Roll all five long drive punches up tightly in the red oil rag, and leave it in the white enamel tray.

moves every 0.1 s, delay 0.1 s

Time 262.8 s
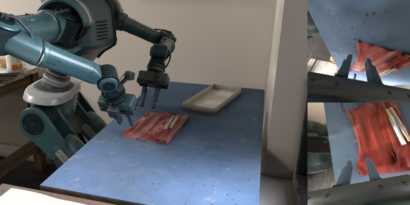C518 R478609528521582554593500464034e407529468 L493610567480582446594500465034e513566672

R498512500 L501512500
R500511499 L501511500
R504507498 L504507499
R508503497501500500466 L508502497500500500466
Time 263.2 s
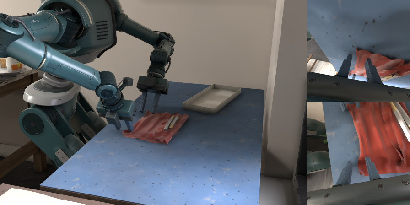C518 R477614528521582554594500465034e409530467 L493615567479582446593500465034e512569672

R510500496 L511501496
R510500496 L511501496
R507500497
hold
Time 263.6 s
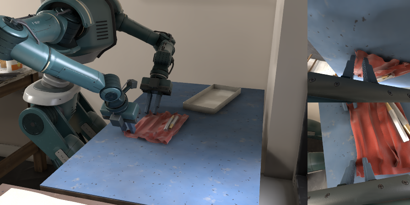C518 R480614527521581554594500465016e411532467 L497615566479582446593500464016e512568671

L500501500
hold
R500501500
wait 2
R505491498 L504491499
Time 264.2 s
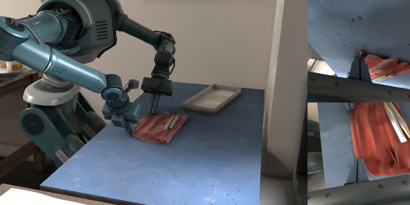C518 R481614527521581554594500465002e412532467 L498615566479582446593500464002e512568671

R510481496 L507481498
R514475495 L511473495
R517475494 L515473494
R522476491 L521475492
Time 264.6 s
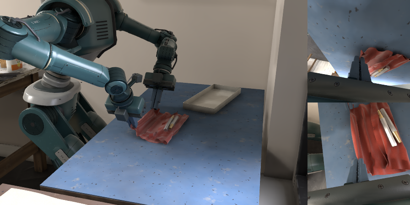C518 R484608525521581554594500465002e411531467 L500609565479582447594500465002e514565670

R526477490 L525477490
R529480489 L529480489
R530485489 L529486489500500499500
R530493488 L530493488
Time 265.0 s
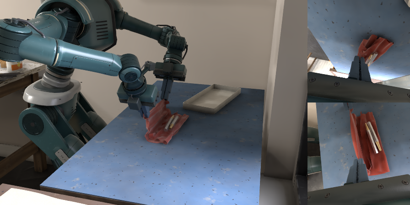C518 R495598521521581554594500465002e415533466 L510599561479582447593501464002e517560666

R529500488499500500500 L530500489e503495486
R527506489 L528507490e502497486
R525511490 L525512491
R520516492 L520516492
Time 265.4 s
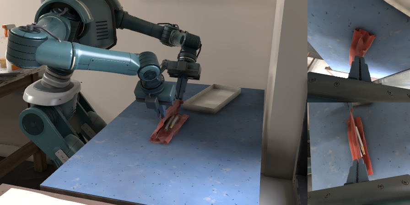C518 R507597517520582554594500465002e425537465 L522598556479582447593500464002e518558660

R515519494e518506501 L516519494
R511520496e514504501 L511520496
R508518497 L507519497
R504517498 L504517498
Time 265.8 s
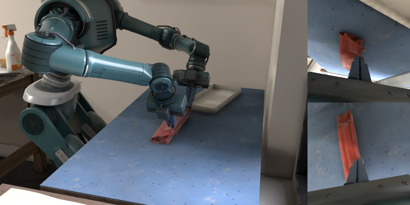C518 R514604514520582554594500465002e433540466 L529605554479582447593500464002e517561655

R501515499 L502514499
R500514500 L501513500
R500512500 L500513500
R501508500 L500508500
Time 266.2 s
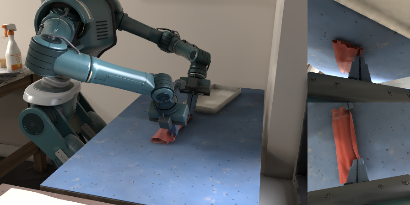C518 R515611514521582554594500465002e435542466 L530612553479582447593500464002e516564654

L500503500
hold
hold
R500500500500500500510 L500500500500500500510
